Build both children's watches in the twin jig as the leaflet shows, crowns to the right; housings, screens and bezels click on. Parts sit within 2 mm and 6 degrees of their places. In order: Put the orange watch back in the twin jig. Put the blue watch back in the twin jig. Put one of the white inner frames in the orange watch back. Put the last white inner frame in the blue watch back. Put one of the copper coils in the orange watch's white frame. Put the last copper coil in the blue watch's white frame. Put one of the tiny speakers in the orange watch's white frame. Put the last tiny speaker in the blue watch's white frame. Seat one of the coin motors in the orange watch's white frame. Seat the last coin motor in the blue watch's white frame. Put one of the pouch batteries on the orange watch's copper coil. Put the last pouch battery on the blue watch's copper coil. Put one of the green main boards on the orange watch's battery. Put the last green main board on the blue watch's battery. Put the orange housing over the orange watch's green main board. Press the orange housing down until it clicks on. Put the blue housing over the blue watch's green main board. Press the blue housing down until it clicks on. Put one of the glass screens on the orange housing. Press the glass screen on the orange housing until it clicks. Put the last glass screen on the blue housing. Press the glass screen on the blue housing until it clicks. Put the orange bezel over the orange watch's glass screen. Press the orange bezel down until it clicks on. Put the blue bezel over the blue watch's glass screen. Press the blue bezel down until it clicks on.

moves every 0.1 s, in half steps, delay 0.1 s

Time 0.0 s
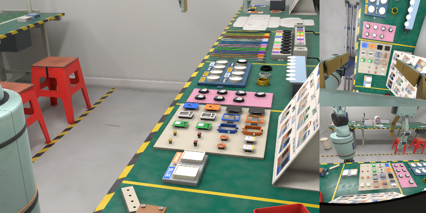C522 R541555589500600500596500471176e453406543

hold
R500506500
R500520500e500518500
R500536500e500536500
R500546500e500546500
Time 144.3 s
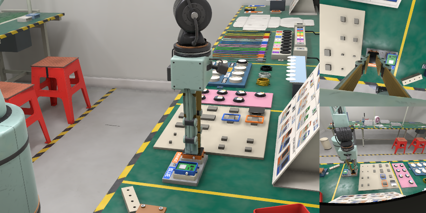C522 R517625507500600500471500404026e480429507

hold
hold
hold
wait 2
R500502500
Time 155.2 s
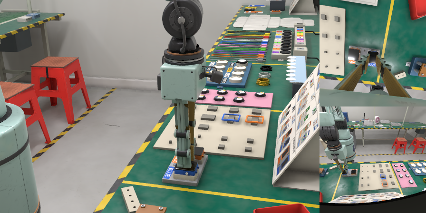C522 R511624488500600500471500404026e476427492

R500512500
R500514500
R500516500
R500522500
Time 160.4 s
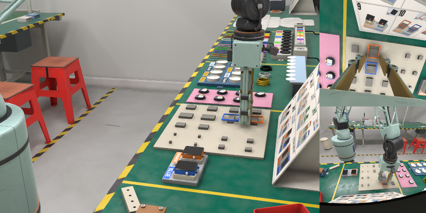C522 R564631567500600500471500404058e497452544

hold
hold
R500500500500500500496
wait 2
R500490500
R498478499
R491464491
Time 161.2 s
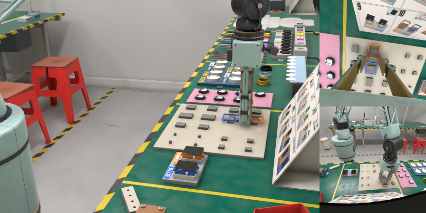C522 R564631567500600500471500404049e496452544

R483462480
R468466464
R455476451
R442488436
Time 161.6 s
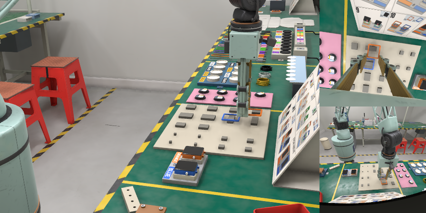C522 R560623563501600500471501404049e491445541

R433496427
R429500423
R429500423
R430500425
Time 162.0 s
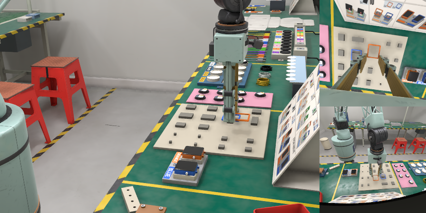C522 R547622549501600501471502404049e486437532

R430500425
R431500423
R429500423
R431500423
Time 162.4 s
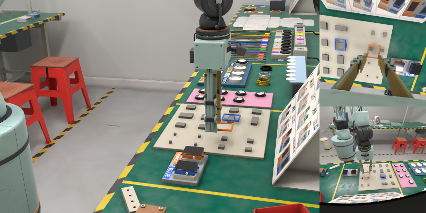C522 R532622533501600501471502404049e481431523

R432500426
R438502432
R445504440
R458506455
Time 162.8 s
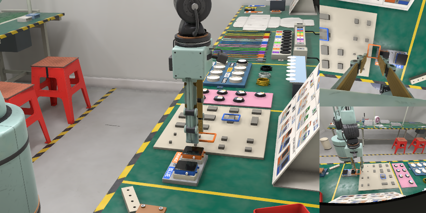C522 R518622518501600502471502404049e476426513

R471510468
R483510480
R492508489
hold
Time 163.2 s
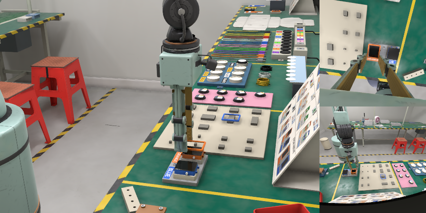C522 R511623510500600501471501404049e476426508

hold
hold
hold
hold
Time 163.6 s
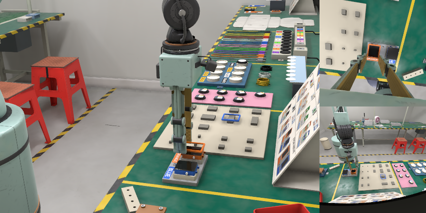C522 R511624510500600500471500404049e476426508

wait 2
R500506500
R500510500
R500510500
R498506499
R500504500
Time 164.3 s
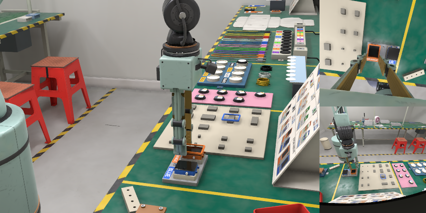C522 R511625510500600500471500404049e478427508

R500504500500500500510
R500502500500500500507
R500500500
hold
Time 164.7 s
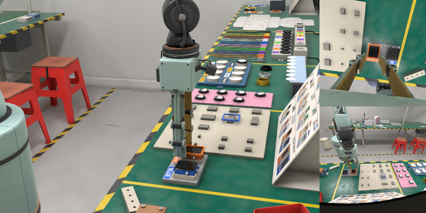C522 R511626509500600500471500404059e479428508

hold
hold
hold
hold
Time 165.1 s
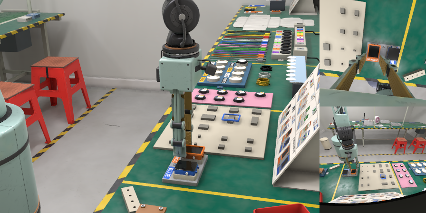C522 R511626509500600500471500404056e479428508

hold
R508490497
R519484494
R529484490
R537494489
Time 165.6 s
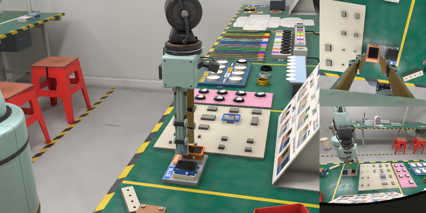C522 R513624509500600500471500404056e477427508

R526498493
hold
hold
R498500499499500497477
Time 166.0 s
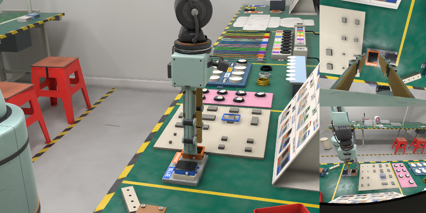C522 R517623507499600500471500404056e478427506

hold
hold
R502500501
hold
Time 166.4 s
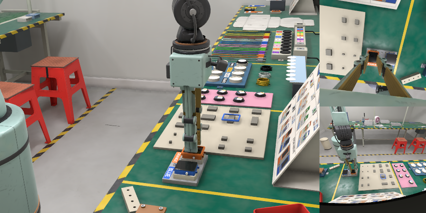C522 R517623507500600500471500404033e478427506

R500504500
R500508500
R500512500
R500514500
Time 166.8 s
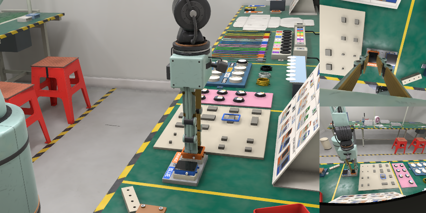C522 R517624507500600500471500404033e479428506

R500516500
R500520500
R500520500
hold
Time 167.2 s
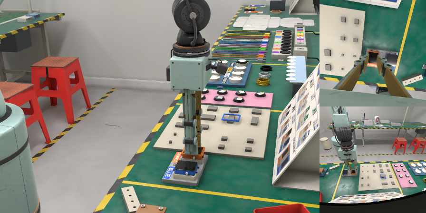C522 R517625507501600500471500404033e480429507

hold
R500518500
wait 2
R500500500
R501486503500500500526
R504482511
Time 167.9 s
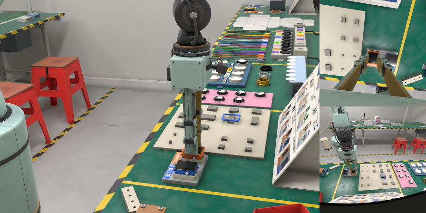C522 R517625508500600500471500404033e479428507

R510486525
R520492545
R528496565
R537498583
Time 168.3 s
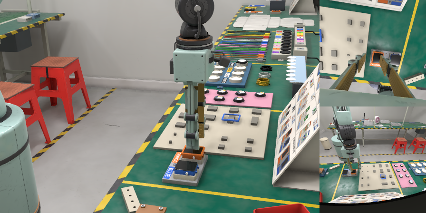C522 R520622514500600500471500404059e478427510

R543500595
R546500601
R544500602
R544502602
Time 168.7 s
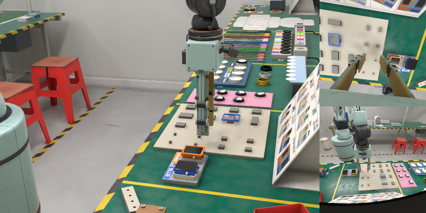C522 R529622534500600498471498404059e479430523

R544502600
R544504600
R543508599
R540514591
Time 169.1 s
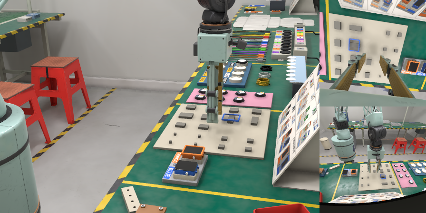C522 R538622555500600498471498404059e482435536

R534520579
R528520561
R519518543
R513514524
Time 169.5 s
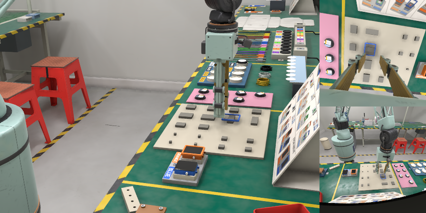C522 R545626570499600498471498404059e486441547

R506508514
hold
hold
hold
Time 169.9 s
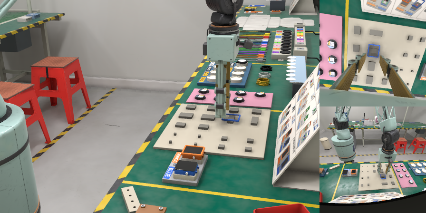C522 R546627573500600500471500404059e487443549

hold
hold
R500510500
R500518500
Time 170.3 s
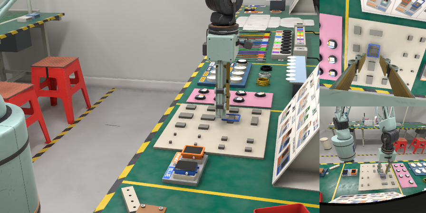C522 R546627573500600500471500404059e487443549

R500520500
R500512500
R500506500
hold
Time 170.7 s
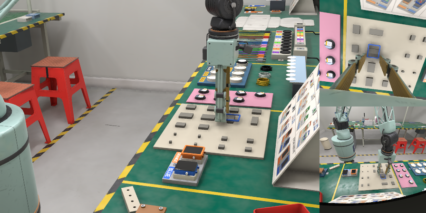C522 R546631573500600500471500404059e489445549

hold
R500500500500500500487
hold
hold
hold
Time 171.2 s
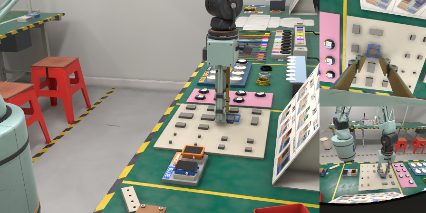C522 R546631573500600500471500404054e489446549

hold
hold
R500490500500500500496
R500478500
R494466490
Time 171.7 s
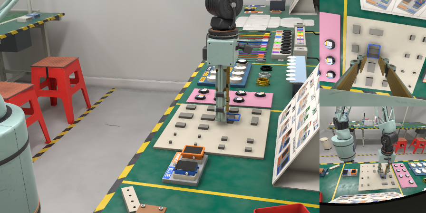C522 R546630573500600500471500404049e489445549

R487462476
R477466455
R471476437
R462488419
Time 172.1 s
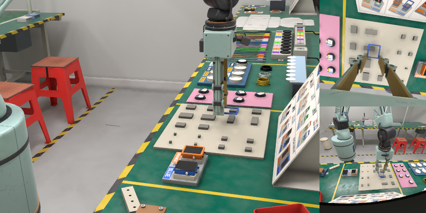C522 R543623566501600500471501404049e484439545

R456496409
R451500405
R451500405
R451500405
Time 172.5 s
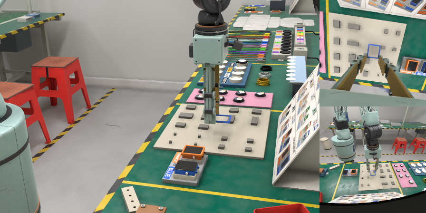C522 R533622547501600502471502404049e481433533

R452500403
R452500403
R451500405
R453502405
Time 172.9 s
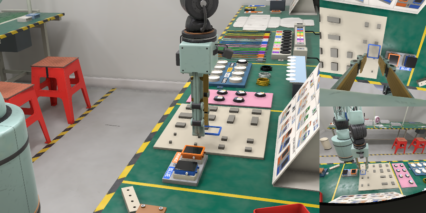C522 R523622527501600502471502404049e478428521

R453500405
R452500403
R451502405
R456502414
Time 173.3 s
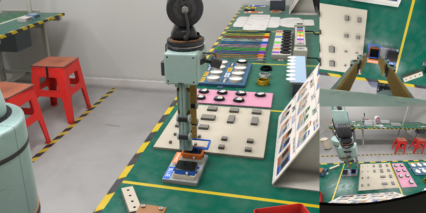C522 R513622507501600502471502404049e475425507

R464502424
R473506442
R480510459
R489510477
